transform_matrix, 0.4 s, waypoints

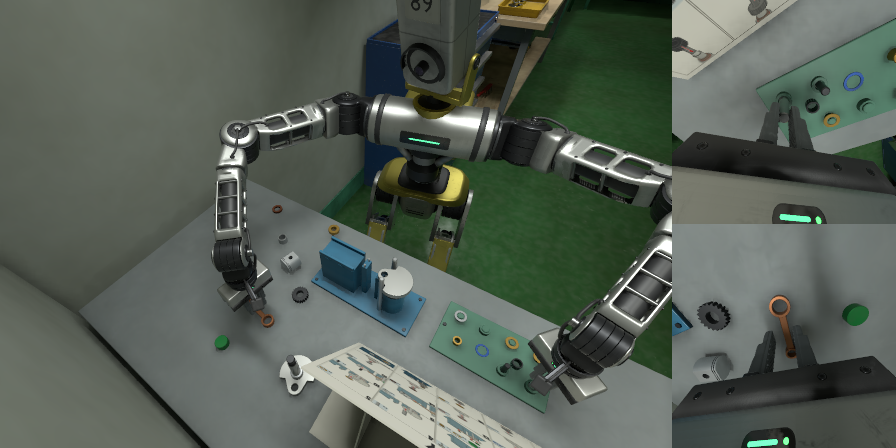R 535 -286 57, 0 0 -100, 93 -36 0, 26. L 474 350 62, 0 0 -100, -78 -63 0, 14. Base. Camera 786 74 764, -60 -29 -75, -38 92 -5
right matrix: 0.356 0.934 0.004 0.535 0.934 -0.356 0.002 -0.286 0.003 0.003 -1.000 0.057; gripper: 0.026
left matrix: 0.626 -0.780 0.001 0.474 -0.780 -0.626 0.002 0.350 -0.001 -0.002 -1.000 0.062; gripper: 0.014
base: 0.000 0.000 0.000

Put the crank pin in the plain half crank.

left matrix: 0.670 -0.742 -0.003 0.441 -0.742 -0.670 -0.005 0.222 0.002 0.005 -1.000 0.132; gripper: 0.000
